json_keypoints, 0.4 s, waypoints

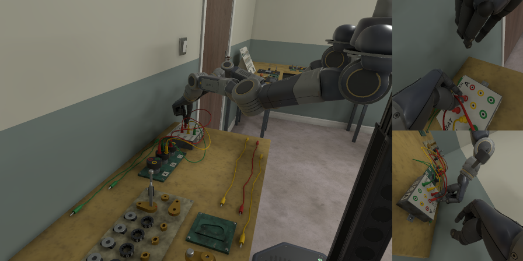R 672 -257 959, 57 19 -80, 14 94 32, 8, tips 15 30 124, 15 63 126, 6 43 74, -10 40 66, -21 39 59. L 665 -134 890, -9 -5 -99, -89 45 5, 0, tips 13 -36 126, 17 -51 126, 6 -44 68, -10 -42 60, -21 -41 54. Base. Camera 268 914 1333, 28 -87 -40, -94 -33 6
{"right": {"points": [603.4, -279.9, 1054.9, 670.0, -270.4, 954.5, 673.8, -244.3, 963.3], "thumb": [14.8, 30.4, 124.5], "index": [15.4, 62.9, 125.6], "middle": [6.2, 43.5, 74.2], "ring": [-9.7, 39.9, 65.8], "little": [-21.2, 38.8, 59.3]}, "left": {"points": [675.2, -127.4, 1009.8, 656.0, -129.4, 890.9, 673.8, -138.4, 889.9], "thumb": [13.3, -35.6, 125.6], "index": [16.6, -51.3, 125.5], "middle": [6.0, -43.8, 67.5], "ring": [-9.7, -41.6, 59.8], "little": [-21.1, -40.6, 54.3]}, "base": [0.0, 0.0, 0.000]}

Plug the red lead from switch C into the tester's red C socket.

{"right": {"points": [603.9, -280.3, 1055.1, 670.0, -270.5, 954.4, 673.8, -244.2, 963.4], "thumb": [15.0, 31.1, 124.5], "index": [14.8, 62.5, 125.5], "middle": [6.6, 43.9, 73.7], "ring": [-9.8, 40.3, 65.7], "little": [-21.1, 39.0, 58.6]}, "left": {"points": [673.2, -123.7, 993.4, 653.9, -125.5, 874.6, 671.8, -134.6, 873.5], "thumb": [15.8, -49.0, 122.2], "index": [18.1, -41.8, 122.0], "middle": [6.0, -44.3, 66.0], "ring": [-9.7, -41.6, 58.3], "little": [-21.1, -40.6, 52.7]}, "base": [0.3, 0.0, 0.000]}
